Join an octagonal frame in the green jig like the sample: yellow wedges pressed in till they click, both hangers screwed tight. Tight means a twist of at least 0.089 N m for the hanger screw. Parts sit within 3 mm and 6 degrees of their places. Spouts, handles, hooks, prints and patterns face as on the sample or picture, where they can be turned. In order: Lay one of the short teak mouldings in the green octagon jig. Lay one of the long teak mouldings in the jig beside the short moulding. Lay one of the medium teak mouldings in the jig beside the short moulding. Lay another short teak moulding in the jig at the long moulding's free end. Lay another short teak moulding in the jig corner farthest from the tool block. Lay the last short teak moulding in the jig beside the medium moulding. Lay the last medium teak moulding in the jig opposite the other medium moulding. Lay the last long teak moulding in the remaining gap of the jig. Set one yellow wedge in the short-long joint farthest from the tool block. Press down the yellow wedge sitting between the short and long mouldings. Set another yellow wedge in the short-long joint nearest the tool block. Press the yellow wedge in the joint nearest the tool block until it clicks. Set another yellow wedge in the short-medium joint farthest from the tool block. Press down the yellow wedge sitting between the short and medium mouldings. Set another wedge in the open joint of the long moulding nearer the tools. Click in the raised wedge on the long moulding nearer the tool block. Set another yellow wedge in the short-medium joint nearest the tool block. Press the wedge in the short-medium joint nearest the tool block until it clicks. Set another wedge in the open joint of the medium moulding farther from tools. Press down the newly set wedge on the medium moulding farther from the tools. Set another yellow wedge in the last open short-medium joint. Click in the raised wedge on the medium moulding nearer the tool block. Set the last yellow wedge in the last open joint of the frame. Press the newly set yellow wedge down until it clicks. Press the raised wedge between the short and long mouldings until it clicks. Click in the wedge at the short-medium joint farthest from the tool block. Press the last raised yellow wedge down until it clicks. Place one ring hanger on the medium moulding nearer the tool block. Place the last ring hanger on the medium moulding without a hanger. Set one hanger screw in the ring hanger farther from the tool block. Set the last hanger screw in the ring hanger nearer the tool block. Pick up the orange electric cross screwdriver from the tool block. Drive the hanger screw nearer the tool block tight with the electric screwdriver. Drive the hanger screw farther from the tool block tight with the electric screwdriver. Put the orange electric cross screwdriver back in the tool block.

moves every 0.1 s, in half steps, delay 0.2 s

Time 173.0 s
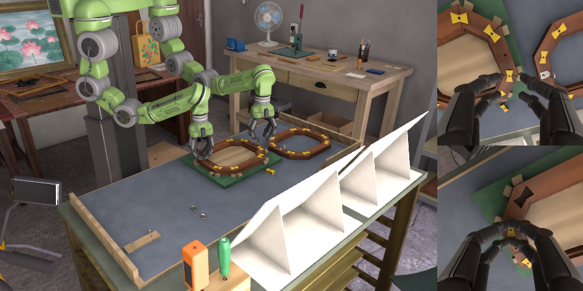C528 R481671561501600500596499529000t519496645i518505645m482505645r482495645e409631578 L541660579500600500595500530031t519524646i518477647m482476647r482524647e485616629

hold
hold
R498510499501500502500t500527482i500461470m500460469r500540469 L504502491499496498500t500505500i500495500m500495500r500505500
R497480497500500500500t500510493i500481488m500480487r500519488 L502502479496488495500
R498454486499502498500t500488501i500508500m500508499r500491500 L507500457492478492500
